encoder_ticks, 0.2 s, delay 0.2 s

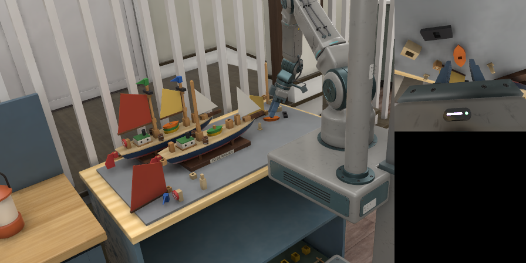R joints 21 49 -11 103 58 39 53, 565 -177 47, 26 32 -91, -77 64 1, 40. Torso joints 569. Base. Camera -566 868 703, 78 -46 -42, -55 -82 -13
2287,2611,1927,3216,2708,2486,2648,40,569,0,0,2048

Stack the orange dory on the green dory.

2290,2628,1932,3211,2716,2473,2637,40,569,0,0,2048
